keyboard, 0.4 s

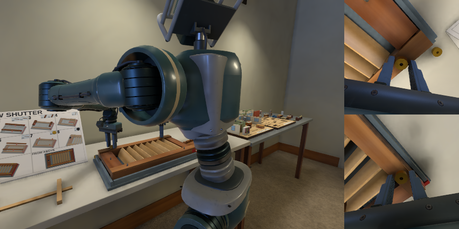R -66 310 955, 0 100 1, -13 -1 99, 30. L -311 311 780, 0 100 0, -92 0 39, 30. Base. Camera 388, 0 19 98, 100 0 0

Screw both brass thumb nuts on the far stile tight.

R> a1 q46 L> q47
